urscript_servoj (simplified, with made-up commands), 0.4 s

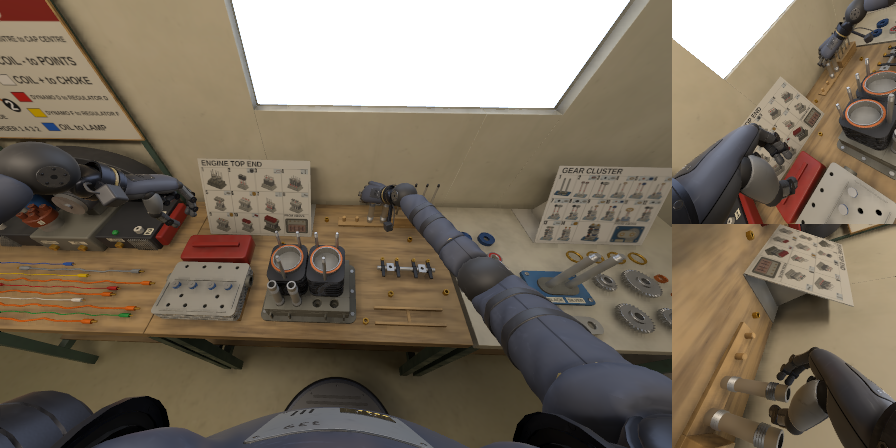R joints 51 12 -45 46 53 -33 -71, 767 -122 134, 60 -22 -77, 34 94 0, 36, tips 15 21 124, 24 72 125, 6 72 125, -10 40 66, -21 39 59. L joints 118 89 -115 116 90 -55 3, 470 372 352, 0 0 -100, -91 42 0, 24, tips 15 -27 124, 24 -67 125, 6 -67 125, -10 -40 66, -22 -39 59. Torso joints 811. Base. Head 2 49. Camera 128 3 739, 65 2 -76, 3 -100 0
right: servoj([0.8935, 0.2081, -0.7837, 0.8029, 0.9308, -0.5818, -1.2361])
right: rq_move(161)
right: set_thumb([0.015, 0.021, 0.124])
right: set_index([0.024, 0.072, 0.125])
right: set_middle([0.006, 0.072, 0.125])
right: set_ring([-0.010, 0.040, 0.066])
right: set_little([-0.021, 0.039, 0.059])
left: servoj([2.0559, 1.5473, -2.0102, 2.0287, 1.5649, -0.9638, 0.0607])
left: rq_move(190)
left: set_thumb([0.015, -0.027, 0.124])
left: set_index([0.024, -0.067, 0.125])
left: set_middle([0.006, -0.067, 0.125])
left: set_ring([-0.010, -0.040, 0.066])
left: set_little([-0.022, -0.039, 0.059])
set_torso([0.811])
set_base([0.000, 0.000, 0.0000])
set_head([0.0313, 0.8636])

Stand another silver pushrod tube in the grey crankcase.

right: servoj([0.8906, 0.2047, -0.7837, 0.7947, 0.9336, -0.5741, -1.2432])
right: rq_move(175)
right: set_thumb([0.015, 0.025, 0.124])
right: set_index([0.024, 0.068, 0.125])
right: set_middle([0.006, 0.068, 0.125])
left: servoj([2.0555, 1.5467, -2.0105, 2.0276, 1.5656, -0.9633, 0.0600])
left: set_middle([0.006, -0.066, 0.125])
left: set_ring([-0.010, -0.041, 0.066])
left: set_little([-0.021, -0.039, 0.059])
